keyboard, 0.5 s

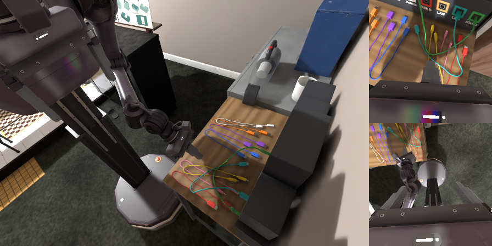R -216 181 242, 0 100 0, -62 0 -78, 110. L -39 584 312, 60 76 -25, -37 -1 -93, 0. Base. Camera 676, -12 77 63, 99 16 0

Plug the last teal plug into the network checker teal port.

R> d1 w1 L> d62 f56 w39 q11
